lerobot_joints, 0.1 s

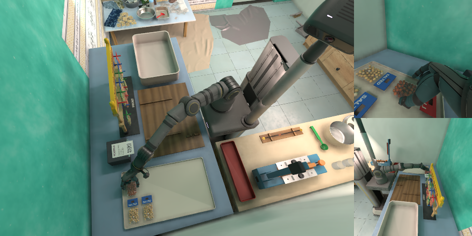R joints -13 78 40 39 -48 22 57, 674 366 37, 4 57 -82, 100 -3 3, 37, tips 12 5 104, 12 74 105, 5 36 62. Torso joints 462. Base. Camera 489 485 1001, -13 -42 -90, -97 23 3
{"j1.pos": -13.2, "j2.pos": 77.8, "j3.pos": 39.6, "j4.pos": 39.1, "j5.pos": -48.2, "j6.pos": 21.9, "j7.pos": 57.1, "grip.pos": 46, "thumb_x.pos": 12.5, "thumb_y.pos": 5.3, "thumb_z.pos": 104.4, "index_x.pos": 12.4, "index_y.pos": 74.0, "index_z.pos": 105.4, "middle_x.pos": 5.3, "middle_y.pos": 36.5, "middle_z.pos": 62.2, "t1.pos": 462.5, "forward.pos": 0.0, "left.pos": 0.0, "turn_left.pos": 0.0}

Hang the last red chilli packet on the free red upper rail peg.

{"j1.pos": -14.1, "j2.pos": 80.7, "j3.pos": 39.3, "j4.pos": 36.6, "j5.pos": -48.0, "j6.pos": 20.8, "j7.pos": 56.7, "grip.pos": 46, "thumb_x.pos": 12.5, "thumb_y.pos": 5.8, "thumb_z.pos": 104.4, "index_x.pos": 12.5, "index_y.pos": 73.5, "index_z.pos": 105.4, "middle_x.pos": 5.3, "middle_y.pos": 36.6, "middle_z.pos": 61.6, "t1.pos": 462.5, "forward.pos": 0.0, "left.pos": 0.0, "turn_left.pos": 0.0}
